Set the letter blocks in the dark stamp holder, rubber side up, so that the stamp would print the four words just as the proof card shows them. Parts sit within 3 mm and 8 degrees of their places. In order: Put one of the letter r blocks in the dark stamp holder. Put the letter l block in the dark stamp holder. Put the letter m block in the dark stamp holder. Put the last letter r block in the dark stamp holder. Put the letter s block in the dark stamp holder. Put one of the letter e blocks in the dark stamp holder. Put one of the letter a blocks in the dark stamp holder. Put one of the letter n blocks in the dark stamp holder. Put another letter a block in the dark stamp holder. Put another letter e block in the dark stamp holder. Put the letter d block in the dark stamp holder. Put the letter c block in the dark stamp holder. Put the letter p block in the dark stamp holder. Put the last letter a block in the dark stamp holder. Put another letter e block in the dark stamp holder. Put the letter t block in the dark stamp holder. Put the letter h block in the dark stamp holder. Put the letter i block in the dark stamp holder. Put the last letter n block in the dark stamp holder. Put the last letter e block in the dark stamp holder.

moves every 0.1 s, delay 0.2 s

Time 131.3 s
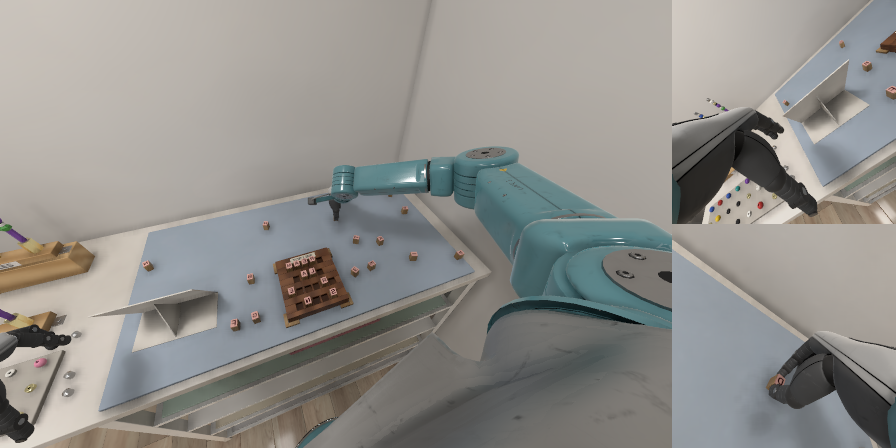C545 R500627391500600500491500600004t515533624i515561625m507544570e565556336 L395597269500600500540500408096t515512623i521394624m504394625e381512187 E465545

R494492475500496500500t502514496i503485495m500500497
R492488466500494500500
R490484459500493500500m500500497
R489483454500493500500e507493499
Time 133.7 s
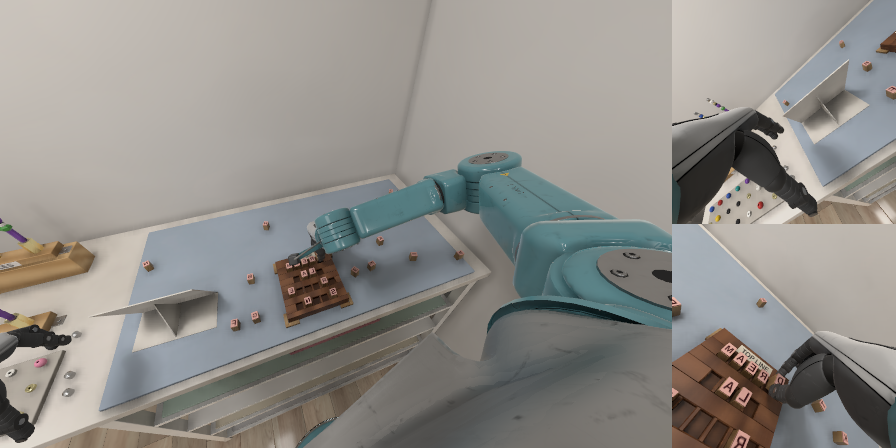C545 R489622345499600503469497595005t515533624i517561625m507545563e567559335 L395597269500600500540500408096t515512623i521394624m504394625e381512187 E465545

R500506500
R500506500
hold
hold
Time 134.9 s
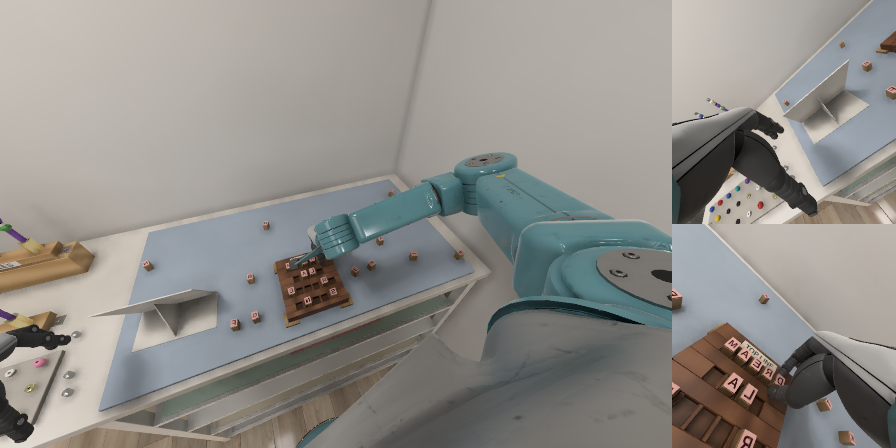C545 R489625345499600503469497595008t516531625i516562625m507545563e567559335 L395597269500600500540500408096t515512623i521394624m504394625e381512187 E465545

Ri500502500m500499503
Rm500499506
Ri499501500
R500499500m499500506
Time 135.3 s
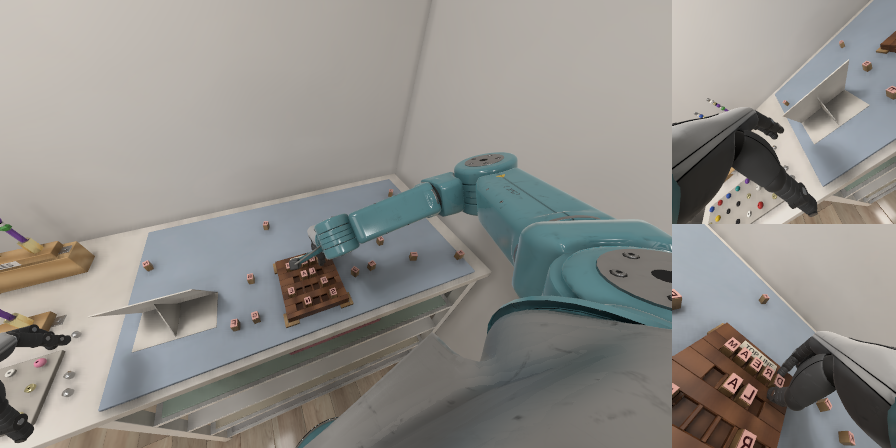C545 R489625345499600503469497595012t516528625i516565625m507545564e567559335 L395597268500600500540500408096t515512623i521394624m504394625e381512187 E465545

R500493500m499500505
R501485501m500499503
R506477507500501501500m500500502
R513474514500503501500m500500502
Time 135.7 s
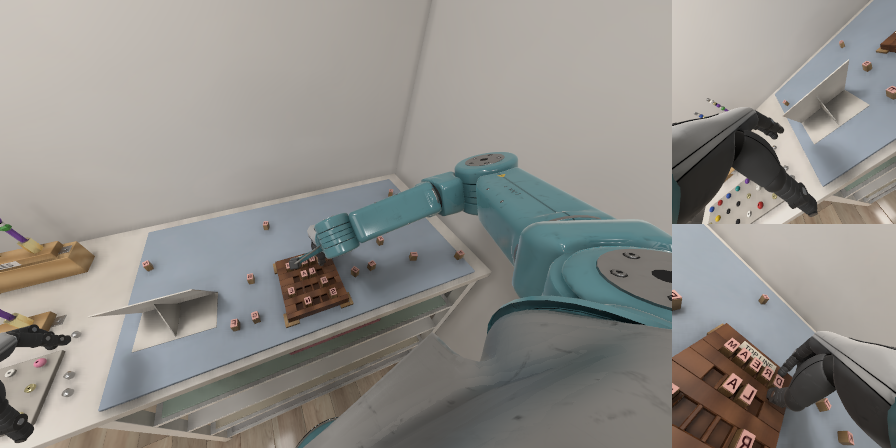C545 R489624345499600503469497595012t516528624i515566625m506544572e567559335 L395597268500600500540500408096t515512623i521394624m504394625e381512187 E465545

R523482525499506502500
R531494535498507503500e532487491
R537500543498508505500e535488487
R541500547499509505500e532489486
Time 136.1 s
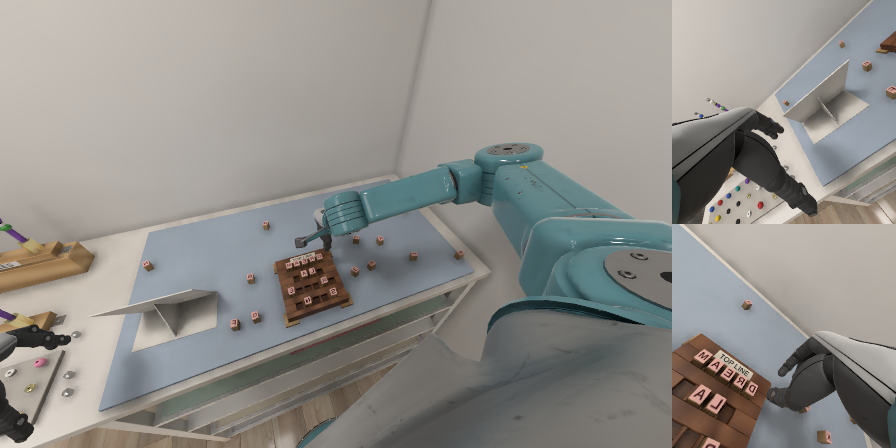C545 R495615352498600502474497597012t516528625i515566625m506543574e574554335 L395597269500600500540500408096t515512623i521394624m504394625e381512187 E465545

R543500548499510505500
R542500548499510505500
R542500547500510505500
R543500548500510505500
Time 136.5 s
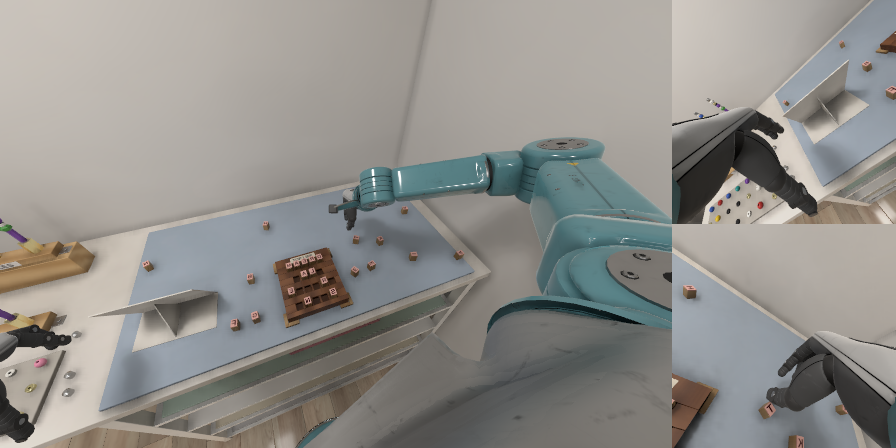C545 R511615371491600501487498599012t516528625i515566625m506543574e588549329 L395597269500600500540500408096t515512623i521394624m504394625e381512187 E465545

R543500548500510505500
R542500548500510505500
R542500547500510505500
R542500547501510505500e495499503
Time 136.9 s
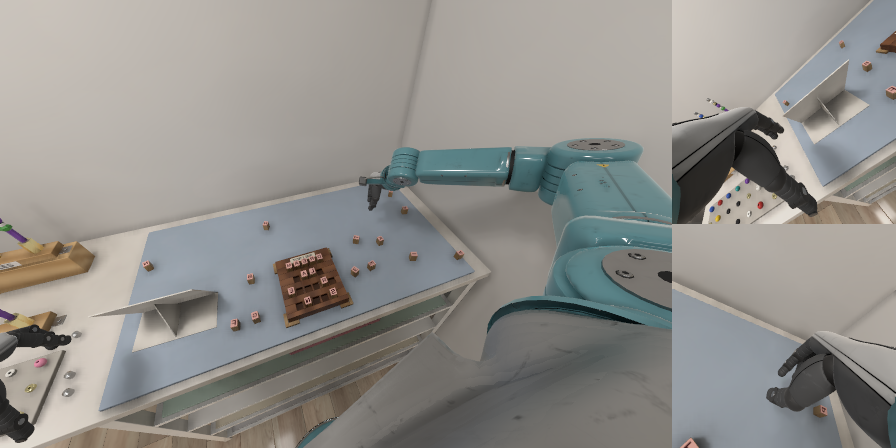C545 R530615392483599501502499600012t516528625i515566625m506543574e594547325 L395597269500600500540500408096t515512623i521394624m504394625e381512187 E465545

R539500544501509504500e489500508
R534501539501508504500
R526505530501507503500
R520508521501505502500
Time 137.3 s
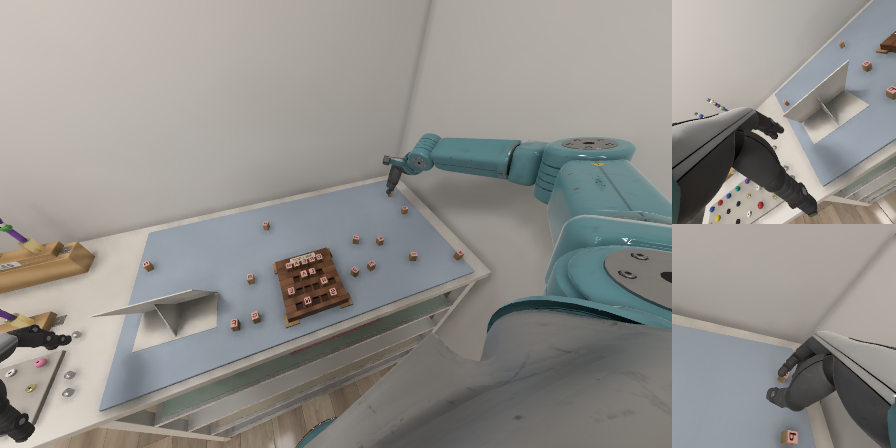C545 R547615413476597504516500599012t516528625i515566625m506543574e592548327 L395597269500600500540500408096t515512623i521394624m504394625e381512187 E465545

R512508513501503501500
R506507507
R502504503
R500503501
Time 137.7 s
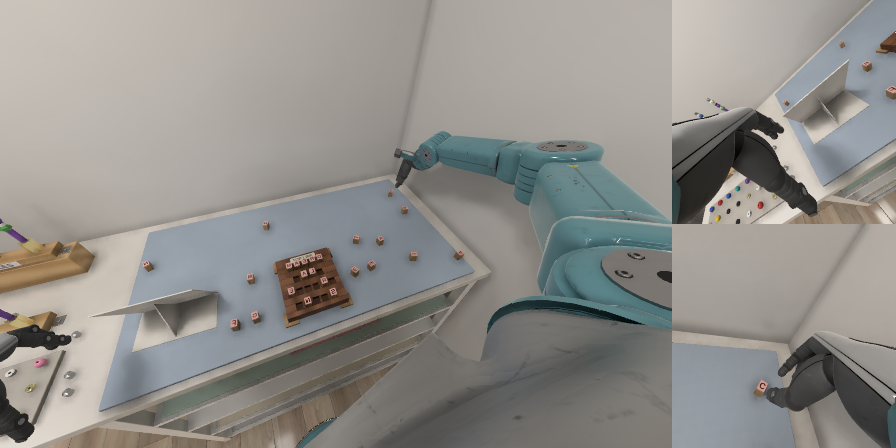C545 R556617423473596507524500597012t516528625i515566625m506543574e587550330 L395597269500600500540500408096t515512623i521394624m504394625e381512187 E465545

hold
hold
hold
R496507500t500498500i500502500
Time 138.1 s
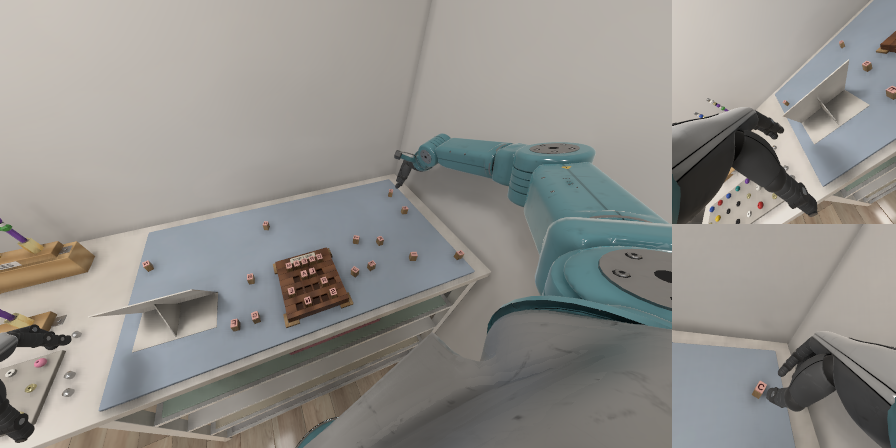C545 R556619424473596507524500597012t516528625i515566625m506543574e585551330 L395597269500600500540500408096t515512623i521394624m504394625e381512187 E465545

R492514501499501499500
R491518502
R492518502
R494516501t500499500
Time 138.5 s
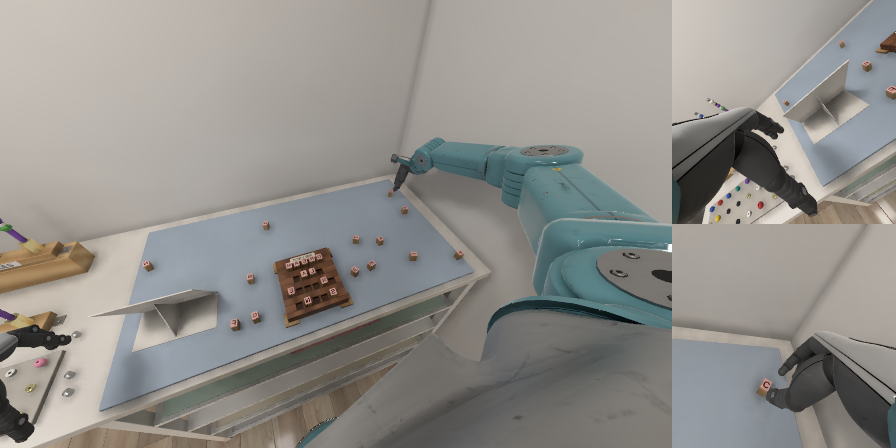C545 R554623424474596507525500597014t516526625i516567625m506543574e583553331 L395597269500600500540500408096t515512623i521394624m504394625e381512187 E465545

R496512501
R498506501
hold
hold
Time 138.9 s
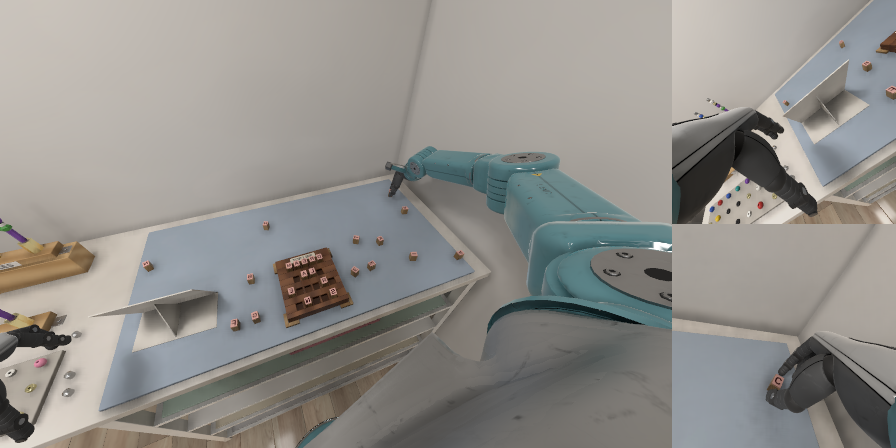C545 R552629424474596507525500597015t515525624i516568625m506543575e579556332 L395597269500600500540500408096t515512623i521394624m504394625e381512187 E465545

Rt500503500i500497500
Rt500506500i500495500
Ri500495500
Rt500505500i500495500
Rt499505500i500495500
Rt500502500
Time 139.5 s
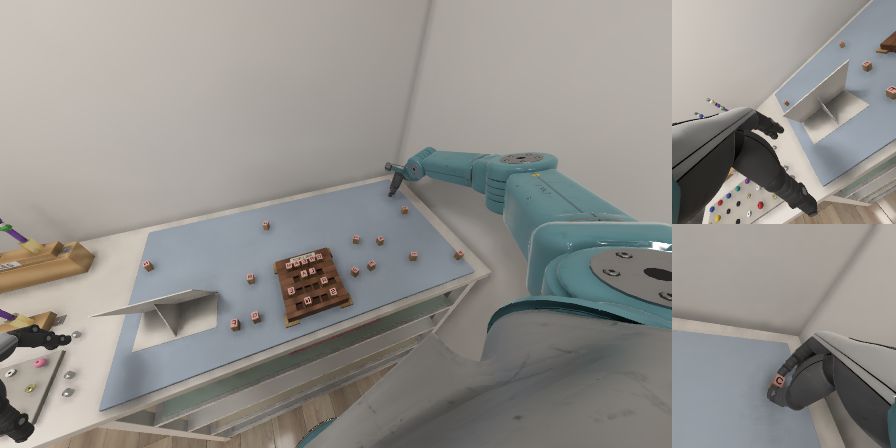C545 R552629424474596507525500597009t516530625i516564626m506543574e578557332 L395597269500600500540500408096t515512623i521394624m504394625e381512187 E465545

Rt500505498i500494498m500500499
Rt501511496i502489496m500500497
R500499500t502516494i503485494
R500492500m500500497
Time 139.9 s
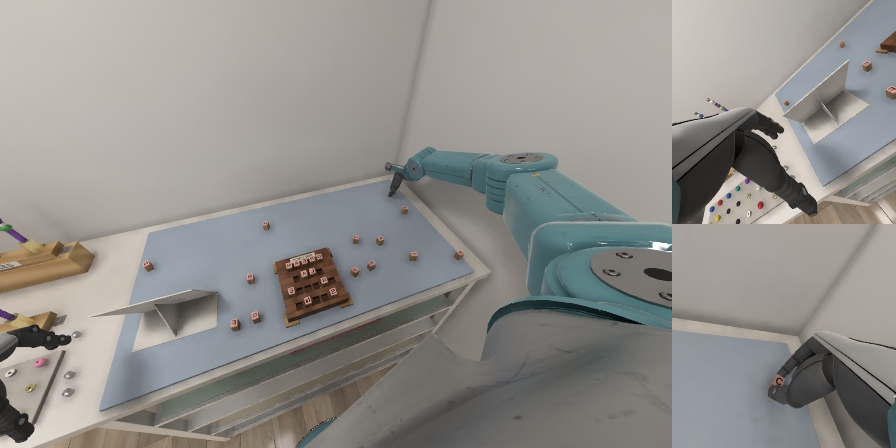C545 R552629424474596507525500597005t515532624i515561626m506543574e578557332 L395597269500600500540500408096t515512623i521394624m504394625e381512187 E465545

R500486499500499500500t501516495i502485495m500500497
R498489496500494500500m500500497
R495496491500489500500m500500497
R490499484500481500500
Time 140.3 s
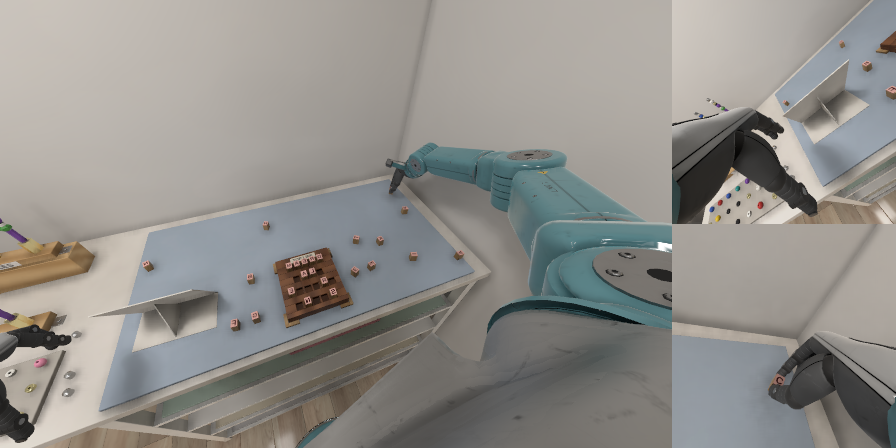C545 R552625424474596506523500597004t515533624i516560625m506544570e580555332 L395597269500600500540500408096t515512623i521394624m504394625e381512187 E465545

R487498477500474500500m500500497
R484498472499468500500
R482497470499464500500m500500497
R480497469500462501500
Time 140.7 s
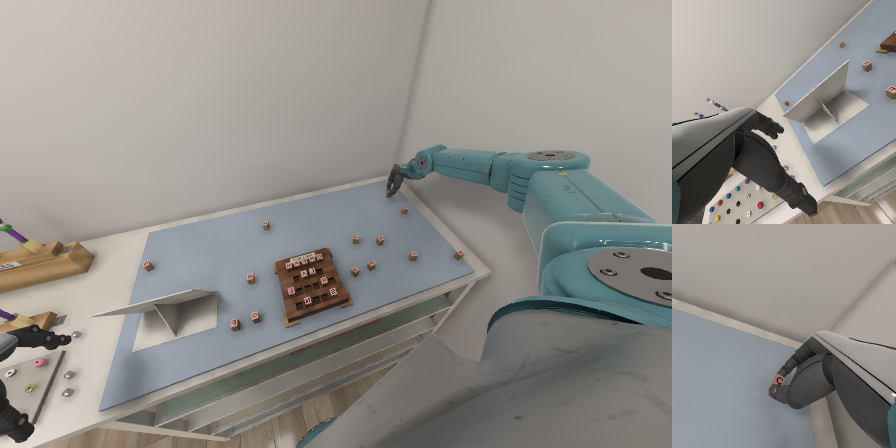C545 R547624416474596498492500600004t515533624i516560625m506544567e586554329 L395597269500600500540500408096t515512623i521394624m504394625e381512187 E465545

R480497468500462501500m500501497
R480497468500463501500e496502503
R480497468499463501500
R480497468499462500500
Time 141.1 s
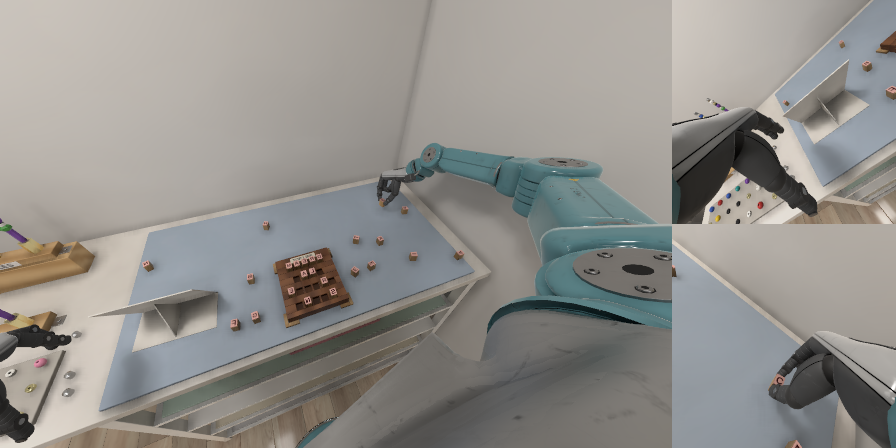C545 R539623402479596484440500580004t515533624i515560625m507545564e589556327 L395597269500600500540500408096t515512623i521394624m504394625e381512187 E465545

R479498467499462500500
R479497467499463500500
R480497467499463500500
R480495467500463500500
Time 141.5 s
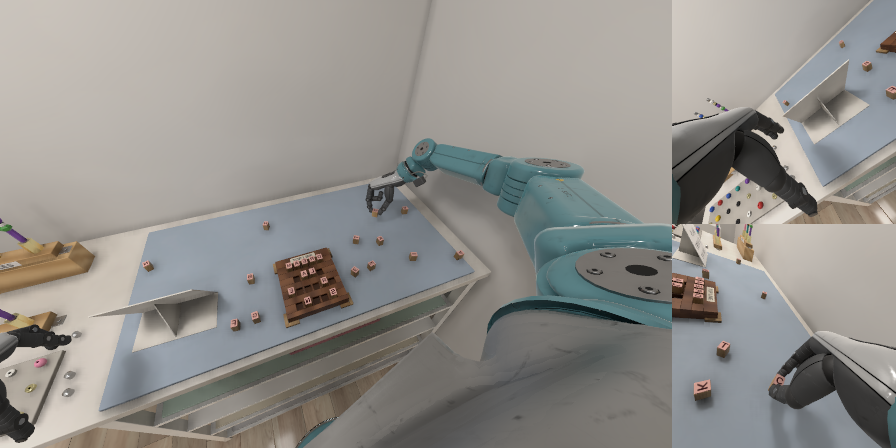C545 R531622387490596475407500536005t515533624i515560625m507545563e584557329 L395597269500600500540500408096t515512623i521394624m504394625e381512187 E465545

R480495467500463500500
R479496467499463499500
R480498467499463499500e476499509
R480499467500463500500
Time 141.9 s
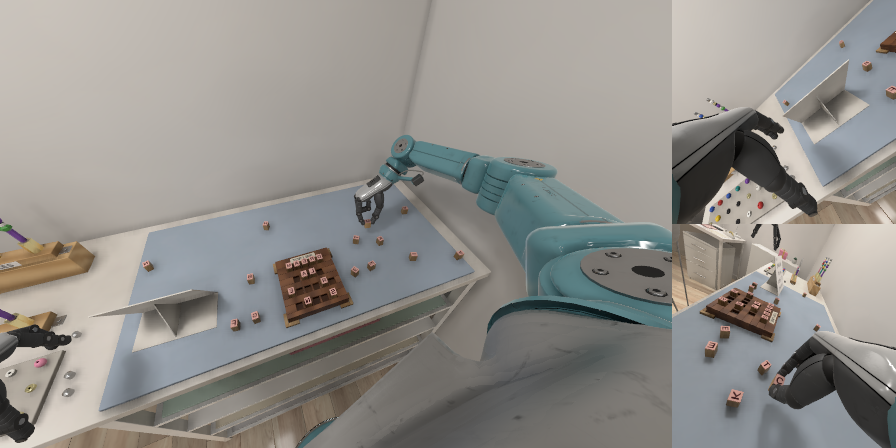C545 R523620373505597474402500482005t515533624i515560625m507545563e577559332 L395597269500600500540500408096t515512623i521394624m504394625e381512187 E465545

R480499466500463500500
R480497466499463499500t503515495
R480493467499464499500
R481493466500464500500
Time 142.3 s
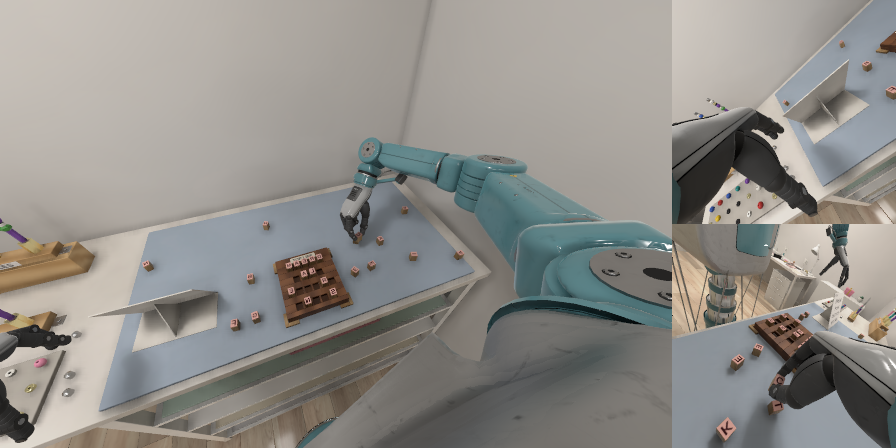C545 R515619359518596481427501432005t515533624i515560625m507545563e567559335 L395597269500600500540500408096t515512623i521394624m504394625e381512187 E465545

R481496465500464500500e477499504
R481498466499464500500e473499503
R481499467499464500500
R483500469500466500500e473498501
